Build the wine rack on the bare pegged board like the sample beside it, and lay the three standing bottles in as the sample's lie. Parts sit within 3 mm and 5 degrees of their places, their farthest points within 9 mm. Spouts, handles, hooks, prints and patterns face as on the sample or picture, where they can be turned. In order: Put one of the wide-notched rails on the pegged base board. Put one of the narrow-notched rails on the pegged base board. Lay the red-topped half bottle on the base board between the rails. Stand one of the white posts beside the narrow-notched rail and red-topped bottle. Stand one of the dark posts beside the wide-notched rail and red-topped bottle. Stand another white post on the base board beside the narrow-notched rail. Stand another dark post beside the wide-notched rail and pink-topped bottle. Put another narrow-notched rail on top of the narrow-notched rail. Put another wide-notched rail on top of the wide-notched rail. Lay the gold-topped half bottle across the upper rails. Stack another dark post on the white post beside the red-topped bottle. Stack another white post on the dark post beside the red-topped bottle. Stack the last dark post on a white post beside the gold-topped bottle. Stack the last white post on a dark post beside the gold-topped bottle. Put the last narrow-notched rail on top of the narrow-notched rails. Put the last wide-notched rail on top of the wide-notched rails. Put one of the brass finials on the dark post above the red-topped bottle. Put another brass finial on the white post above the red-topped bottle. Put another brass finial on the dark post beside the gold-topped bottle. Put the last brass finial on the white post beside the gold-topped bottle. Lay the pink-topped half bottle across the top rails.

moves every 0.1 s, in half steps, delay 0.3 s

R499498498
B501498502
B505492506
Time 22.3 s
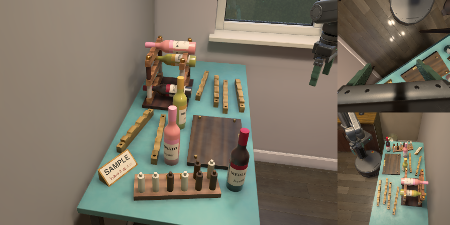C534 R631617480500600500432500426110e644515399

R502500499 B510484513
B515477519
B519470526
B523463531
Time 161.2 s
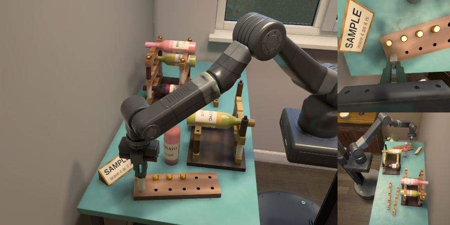C534 R481669413500600500599500487009e559563433

R506454504
R519436517
R538428533
R557426548
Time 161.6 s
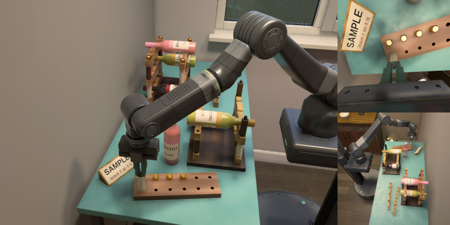C534 R481666413500600500599500487009e559562434

R569430560
R575434563
R575436563
R574434562
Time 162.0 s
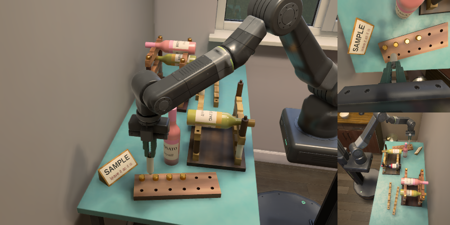C534 R490651420500600500599500487009e567549439

R574434562
R575434563
R574434564
R572436561
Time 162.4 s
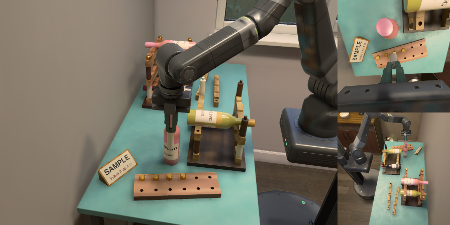C534 R506637434500600500599500487009e582533449

R567444556
R552470543
R535500530
R516528514
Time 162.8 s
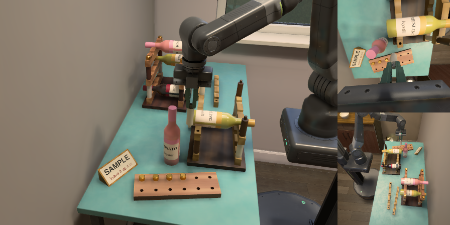C534 R521624447500600500599500487009e599521459

R507540505
R503528501
hold
hold
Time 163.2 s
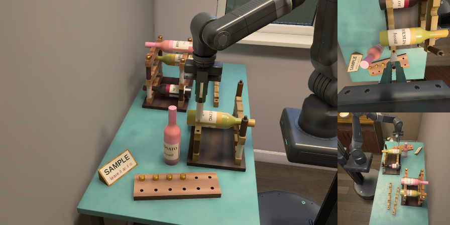C534 R527625452500600500599500487009e606518462

hold
R500516500
R500532500
R500532500
R503524501
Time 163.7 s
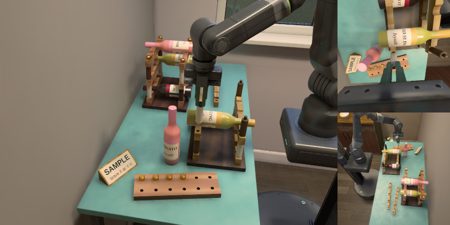C534 R527628452500600500599500487009e604518462

R503522501
R503522501
R503526501
R503528501
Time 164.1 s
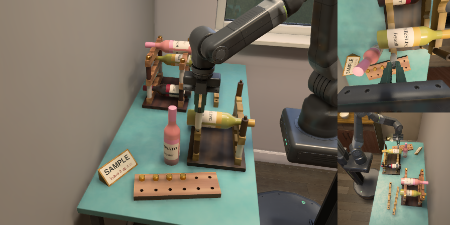C534 R527634452500600500599500487009e600520461

R503522501
hold
R503508501
R503500501
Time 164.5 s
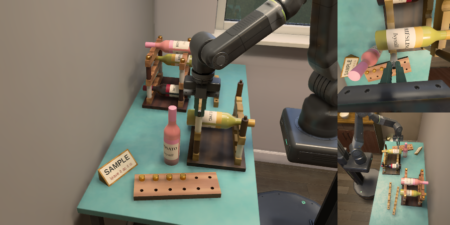C534 R527638452500600500599500487009e598521460

R503498501
hold
hold
R503498501500500500515
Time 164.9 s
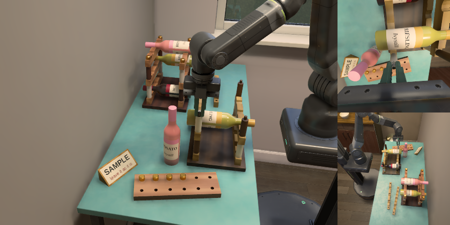C534 R527638452500600500599500487009e599521460

hold
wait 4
R500486500
R501464502
R508456512500500500512
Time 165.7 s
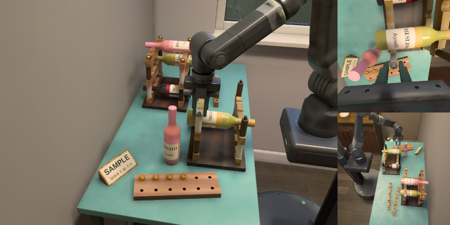C534 R527638452500600500599500487024e599521460

R518466529
R533488550
R546510571
R555524585
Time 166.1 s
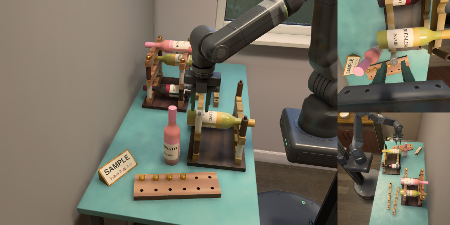C534 R527632453500600500599500487036e602519461

R555526591
R554526594
R552528593
R550528594
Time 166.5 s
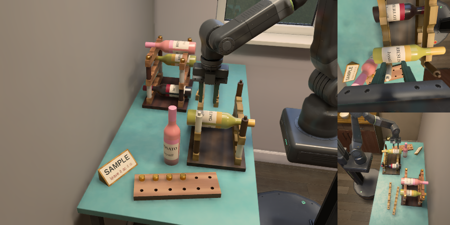C534 R536633467500600500599500487036e608516467

R546528595
R543528597
R539528599
R536528601
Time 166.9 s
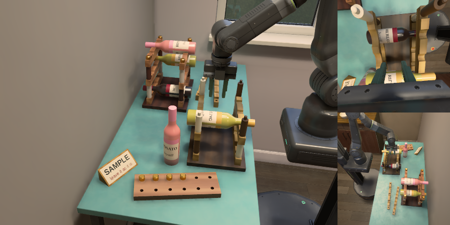C534 R547639487500600499599500487036e611515474

R529528601
R526528603
R524528604
R519528604
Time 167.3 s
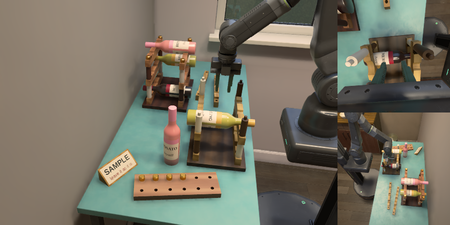C534 R555645508500600499599500487036e609516481

R517528603
R513528605
R510528607
R505528606
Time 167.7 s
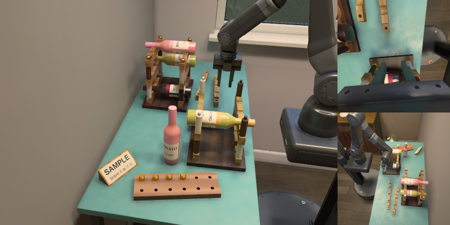C534 R560651530500600499599500487036e603519493

R502528606
R500526605
R500526605
R499530594
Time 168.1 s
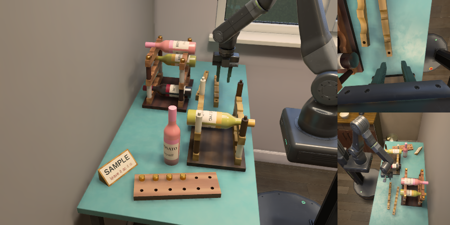C534 R562658553500600499599500487036e597526508

R498536579
R499540554
R501544524
R502536504
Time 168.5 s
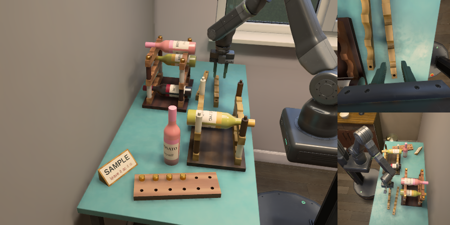C534 R562664576500600499599500487036e593535523

hold
hold
hold
hold
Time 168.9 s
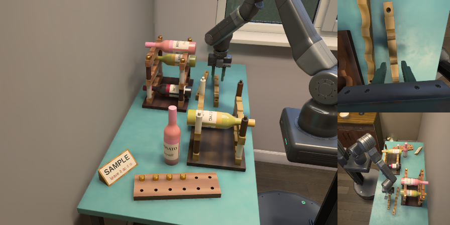C534 R562673583500600500599500487036e589543531

hold
R498498496
hold
R500498496
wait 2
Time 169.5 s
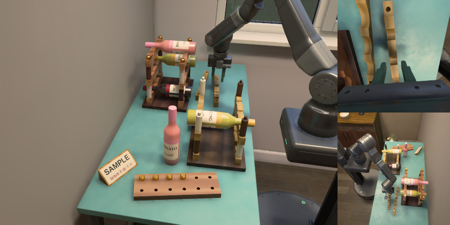C534 R562673583500600500599500487036e589543531

R502518499502498499500
R502540499
R502552499
R502552499501500502500
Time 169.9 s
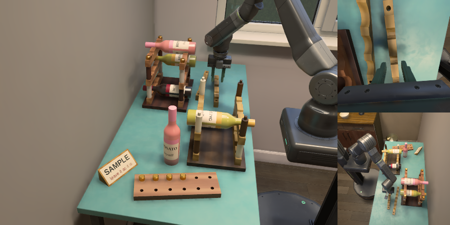C534 R562673582500600500599500487036e589543530

R503546496
R501538497
R501522497
hold
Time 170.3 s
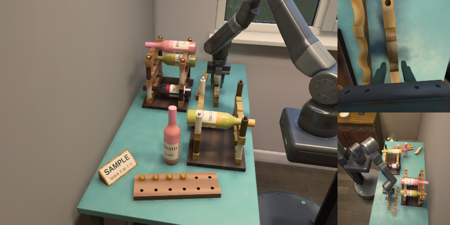C534 R562684583500600501599500488036e585549534

hold
R502496499500500500464
hold
hold
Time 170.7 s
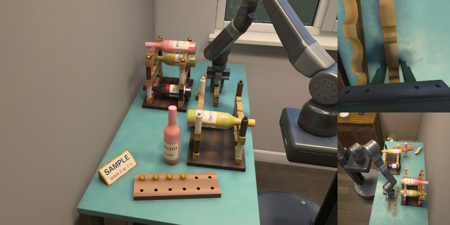C534 R562689582500600501599500488036e583552536

hold
hold
hold
R501494497
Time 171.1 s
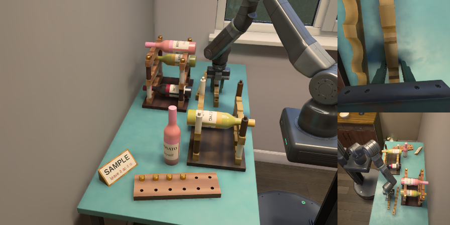C534 R562689583500600501599500488024e583552536

R500474496
R497450488
R490438461
R481438434
R476440414
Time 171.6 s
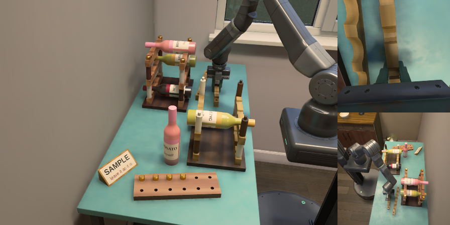C534 R562687582500600501599500488022e584551536

R474440406
R475442403
R478442404
R484442403
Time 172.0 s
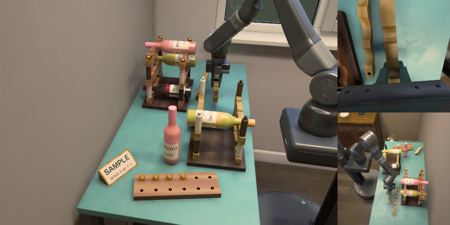C534 R558674570500600501599500488022e586540524

R489440403
R494440401
R497440402
R504440403
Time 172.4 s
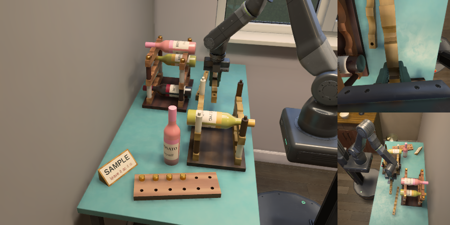C534 R553662550500600501599500488022e590529507

R508440403
R515442404
R520442404
R525440405
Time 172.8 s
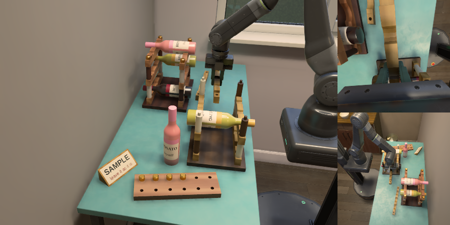C534 R552649529500600501599500488022e600520491

R530440406
R535442407
R538444408
R538446413
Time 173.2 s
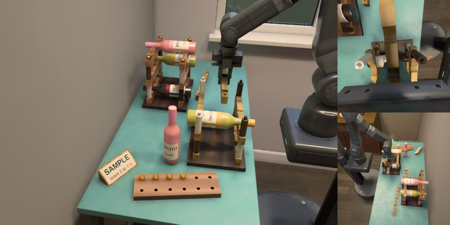C534 R556637508500600501599500488022e616514480

R536452418
R527476438
R518504460
R508530480
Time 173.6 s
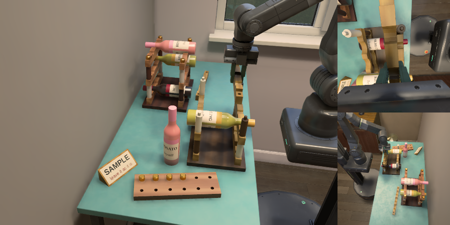C534 R564625489500600501599500488022e636511475

R501540493
R499528498500502500500
hold
hold
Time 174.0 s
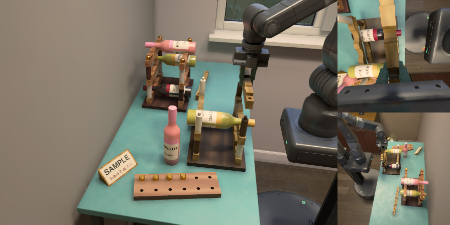C534 R569625479500600501599500488022e642510475

hold
hold
hold
R499500503
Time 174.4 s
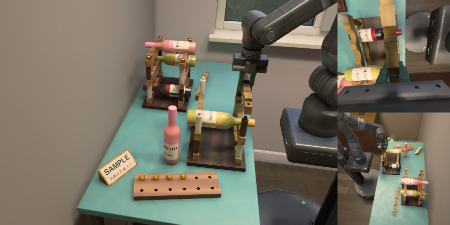C534 R568629479500600501599500487022e639511474

hold
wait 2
R501510502
R501520502
R500522500
